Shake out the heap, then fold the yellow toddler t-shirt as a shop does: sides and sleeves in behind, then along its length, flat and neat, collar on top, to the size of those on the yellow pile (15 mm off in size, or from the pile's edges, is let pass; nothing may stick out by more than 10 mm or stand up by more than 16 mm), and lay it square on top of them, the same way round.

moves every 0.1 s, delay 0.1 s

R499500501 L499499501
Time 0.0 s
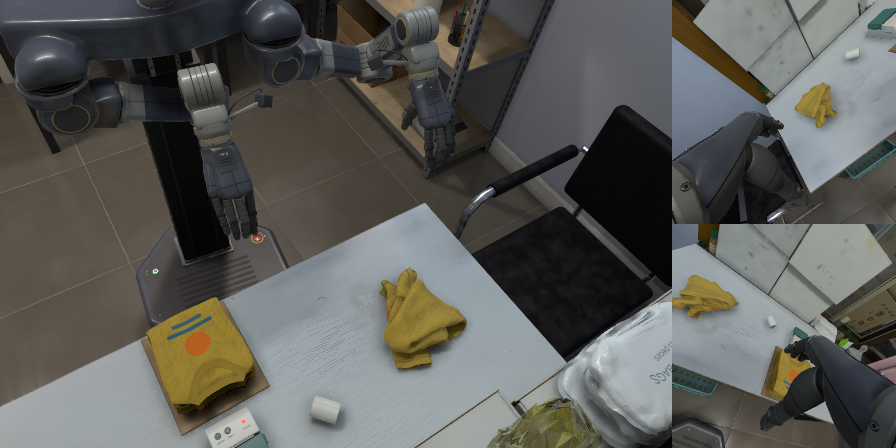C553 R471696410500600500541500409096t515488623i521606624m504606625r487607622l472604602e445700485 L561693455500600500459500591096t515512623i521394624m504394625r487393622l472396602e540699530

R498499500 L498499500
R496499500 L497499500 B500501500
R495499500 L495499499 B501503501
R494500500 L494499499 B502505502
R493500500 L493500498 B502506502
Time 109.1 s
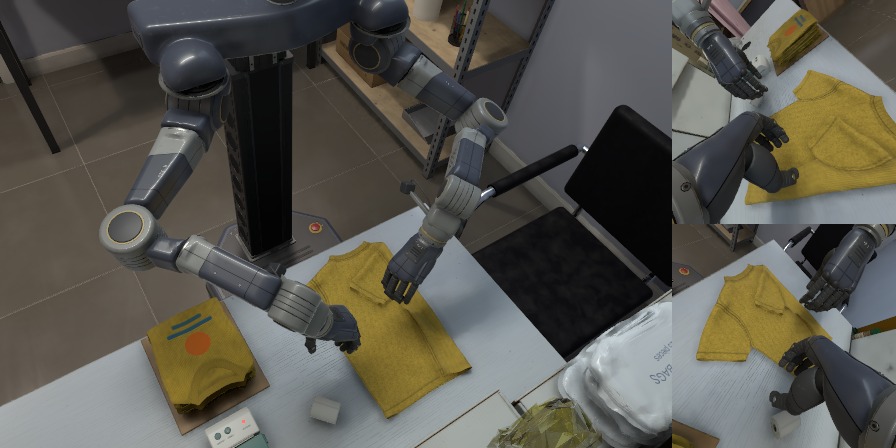C553 R515738360487598486584518552039t515520625i521574625m504574625r488574622l472577610e431684382 L552738397508600501575493566041t515482624i521425625m504425625r487425622l472422609e600700480

R522500486502502493500t500501500 L453499505501500503500
R522501485502501493500i500499500 L455499500501500503500e488500478
R523502485502501494500t500501500r500499500l501499500 L458500495e487498476
R523504486502502494500m500499500 L460501489500500502500e483498474
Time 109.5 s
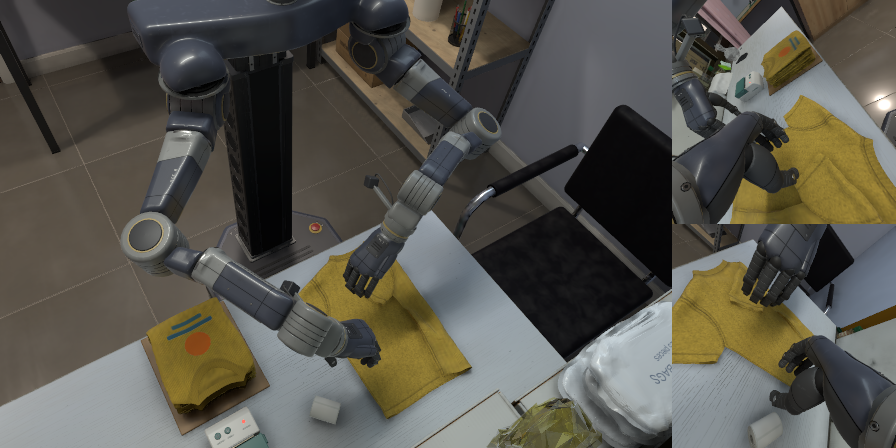C553 R525738354497599490586508550037t515521625i521573625m504573625r488574622l472576610e440687382 L532738399504600503575495566041t515482624i521425625m504425625r487425622l472422609e596702473

R522505487501502494500 L461502485e479498472
R519505488501501494500 L460504482499500501500e476498471
R517505490501501494500 L460506482e474498473
R514506493501501494500 L463508484e474500477
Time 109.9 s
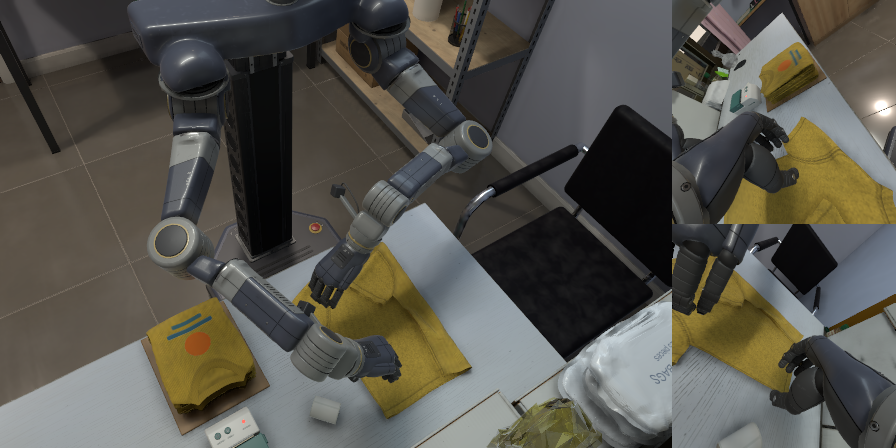C553 R535741347505600493588499548036t515521625i521572625m504572625r488573622l473575610e450689382 L514739392502600503575497566041t515482624i521425625m504425625r487425622l472422609e587700461

R511508496501501496500 L468510486e476501481
R509511498501501498500 L475511489499500501500e481502487
R507514498 L482511492
R504515500 L489512496
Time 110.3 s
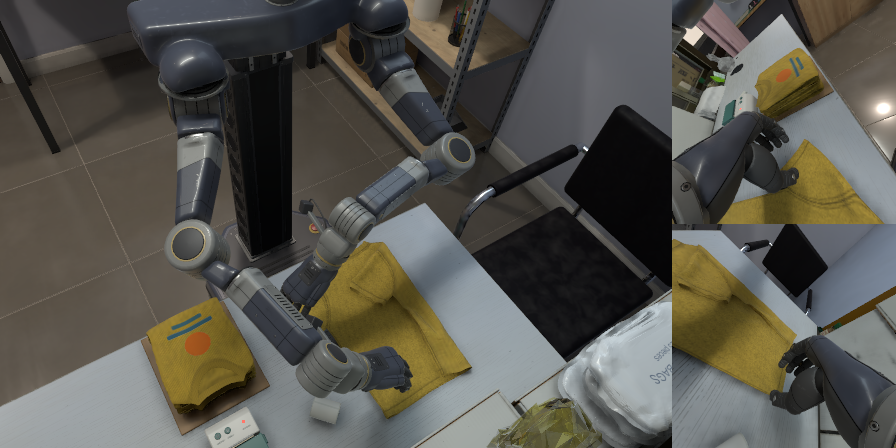C553 R540745345511599495588492547036t515521625i521572625m504572625r488573622l473575610e456691383 L500744385502600503575497566041t515482624i521425625m504425625r487425622l472422609e577700452

R502514501 L494513498
R500512501 L498516500499500500500
R500510502 L499516501
R500505502 L500510501
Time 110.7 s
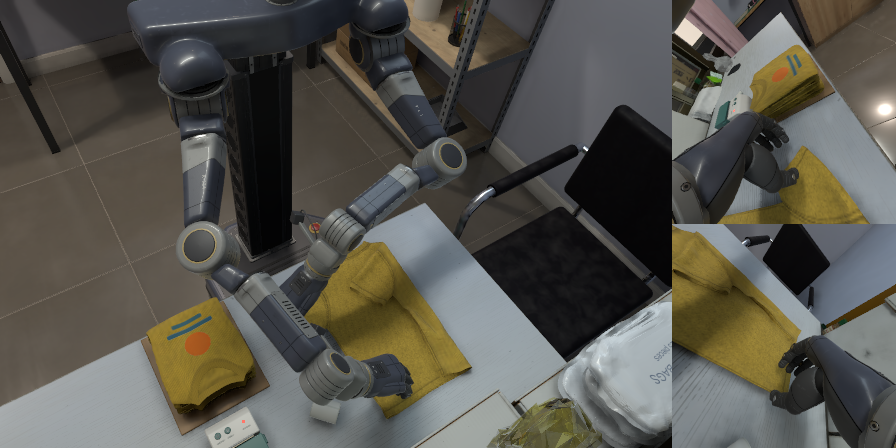C553 R542752344511599495588492547036t515521625i521572625m504572625r488573622l473575610e460694384 L496750383501600502575498566041t515482624i521425625m504425625r487425622l472422609e573703451

R500501502
hold
hold
R500502501 L500503501t500499500l500501500
